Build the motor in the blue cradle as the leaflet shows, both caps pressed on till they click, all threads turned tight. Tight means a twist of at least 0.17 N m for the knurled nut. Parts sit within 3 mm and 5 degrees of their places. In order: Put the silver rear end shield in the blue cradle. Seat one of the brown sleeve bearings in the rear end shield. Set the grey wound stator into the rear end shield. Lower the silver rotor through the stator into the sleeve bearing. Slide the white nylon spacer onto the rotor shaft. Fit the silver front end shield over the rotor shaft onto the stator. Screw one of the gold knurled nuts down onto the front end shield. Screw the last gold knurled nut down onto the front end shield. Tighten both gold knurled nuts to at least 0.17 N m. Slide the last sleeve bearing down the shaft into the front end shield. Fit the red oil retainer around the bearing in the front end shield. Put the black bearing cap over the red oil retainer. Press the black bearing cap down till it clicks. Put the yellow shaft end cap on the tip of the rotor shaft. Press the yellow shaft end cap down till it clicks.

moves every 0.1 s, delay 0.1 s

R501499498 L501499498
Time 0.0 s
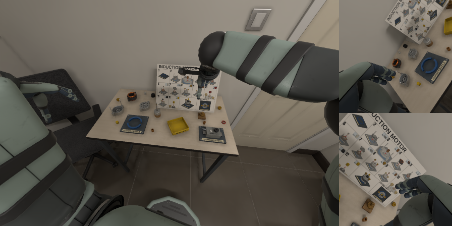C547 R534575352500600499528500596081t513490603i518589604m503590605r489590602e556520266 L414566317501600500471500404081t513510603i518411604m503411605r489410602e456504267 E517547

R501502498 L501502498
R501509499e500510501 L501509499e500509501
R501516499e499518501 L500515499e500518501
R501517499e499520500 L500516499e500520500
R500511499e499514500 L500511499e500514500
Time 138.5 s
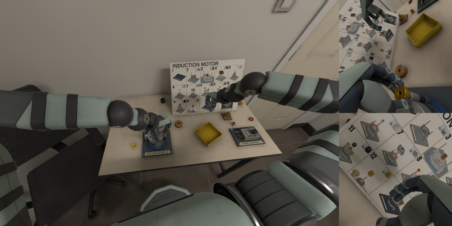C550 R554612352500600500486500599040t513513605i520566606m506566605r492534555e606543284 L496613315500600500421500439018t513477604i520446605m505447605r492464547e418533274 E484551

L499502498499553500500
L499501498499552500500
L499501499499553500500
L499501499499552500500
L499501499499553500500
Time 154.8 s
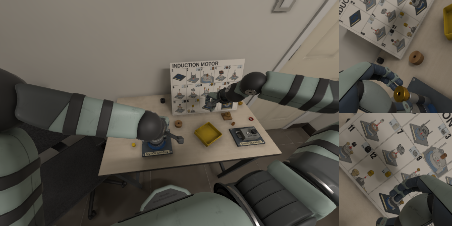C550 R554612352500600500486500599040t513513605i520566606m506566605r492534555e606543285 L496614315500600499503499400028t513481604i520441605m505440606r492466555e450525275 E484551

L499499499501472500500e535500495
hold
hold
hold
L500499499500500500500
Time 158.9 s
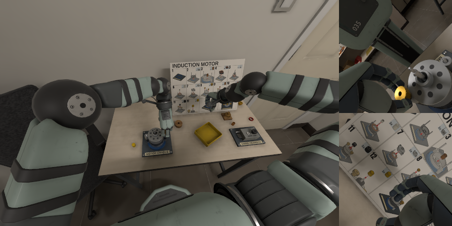C550 R554612352500600500486500599040t513513605i520566606m506566605r492534555e606543284 L496614314500600500474500597021t515479605i521445605m506445606r492464547e454537283 E484551

L499501498500454500500t500501500i500499500
L498501498500445501500t500501500i500497500m500497500e438503497
L498500498500443501500t501503500i500496500m500496500
L499499498500443500500
L500500499501443500500t500501500i500498500m500497500r500501502
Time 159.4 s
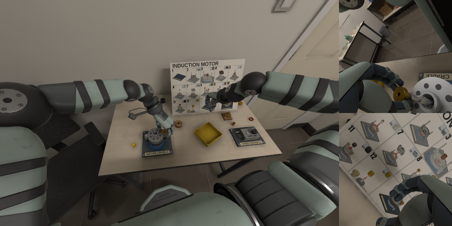C550 R554612352500600500486500599040t513513605i520566606m506566605r492534555e606543284 L496614314500600499407500537028t514482605i521441605m506442606r492464547e426539281 E484551

L500500499501443501500t499499500i499499500r500501504
L500499499501443501500m499499500r500502505e479497488
L500499500501443500500t499499500r500501505
L499499500501444500500r500501504
L500499500501445500500t499499500r500500503
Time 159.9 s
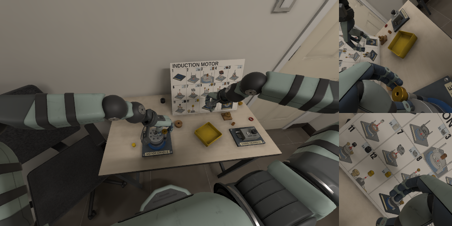C550 R554612352500600500486500599040t513513605i520566606m506566605r492534555e607543284 L496614314499600500420499439029t513482605i520440605m505440606r492466553e418535275 E484551

L500499500501445500500e544479503
L500498500501446500500
L500498500501446500500e566485502
L500498501501445500500
L500498500501445500500
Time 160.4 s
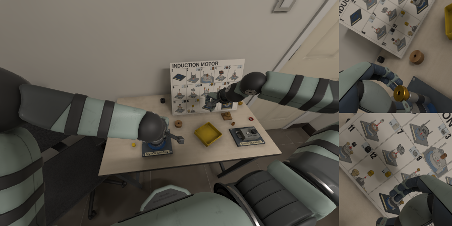C550 R554612352500600500486500599040t513513605i520566606m506566605r492534555e606543285 L496614315500600500505500400028t513481605i520440605m505440606r492466555e447526276 E484551

L500498499501461500500
L499499498500482500500
L498500499500496500500
hold
hold
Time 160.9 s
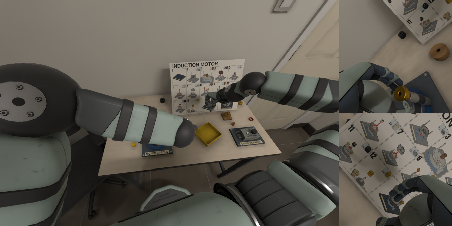C550 R554612352500600500486500599040t513513605i520566606m506566605r492534555e606542285 L496614315500600500540500408028t513481605i520440605m505440606r492466555e459526275 E484551

L500500499
L499500499
L498500499e500498498
hold
hold
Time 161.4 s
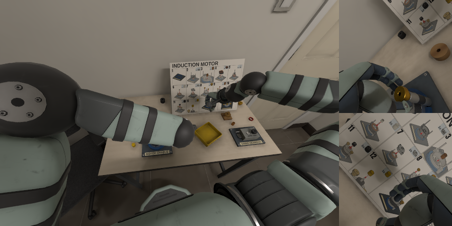C550 R554612352500600500486500599040t513513605i520566606m506566605r492534555e606543284 L496614315500600500539500408028t513481605i520440605m505440606r492466555e459525274 E484551

hold
Lt500498500i500501500m500502500
Lt500494500i500504500m500505500
Li500505500m500506500
Lt500499499i500505500m500506499
Lt500500499i500505500m500506499
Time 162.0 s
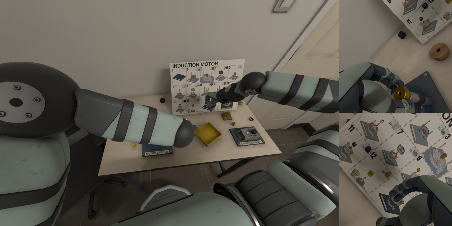C550 R554612352500600500486500599040t513513605i520566606m506566605r492534555e606543285 L496614315500600500539500408021t513478605i520444605m505445606r492466555e459525274 E484551

Lt500495499i500501500m500502499
Lt500489498i500502499m500502499r500500499
Lt501485496i499503498m500504498r500500497
L499499499500501500500t501485496i499505498m500505498
L499499499500517500500m500506498
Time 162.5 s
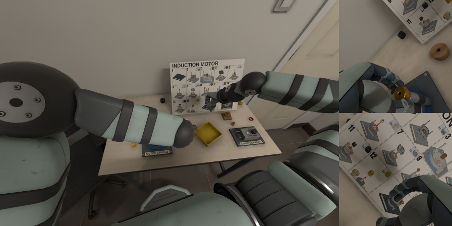C550 R554612352500600500486500599040t513513605i520566606m506566605r492534555e606543285 L496614315500600500539500408019t513477604i520445605m505446605r492466553e459525274 E484551

L498500499499537500500t501487497r500500498
L498500499499549499500r500500498
L499501498499552499500r500500498
L500501498500552499500e433520504
L500501498500553499500t499488497r500500498
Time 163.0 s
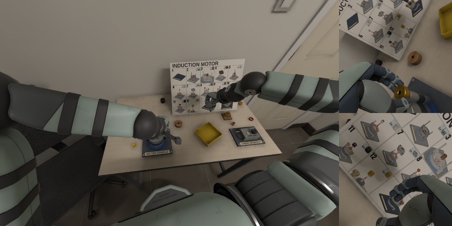C550 R554612352500600500486500599040t513513605i520566606m506566605r492534555e606543285 L496614315500600500461500408018t514476605i520445605m505446605r492466550e431528275 E484551

L500501498499553499500
L500501497499554499500
L500501497500553499500r500499499
L500501498500554499500
L500501498500554500500
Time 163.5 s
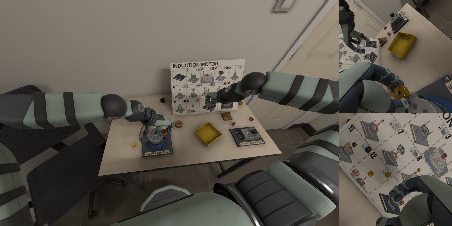C550 R554612352500600500486500599040t513513605i520566606m506566605r492534555e607543284 L496614315500600500402500478018t513476605i520445605m505446605r492465548e417538276 E484551

L500501498499553500500r500499499
L500501498499552500500
L500500498499553500500
L500500498500553500500
L500499498500553500500
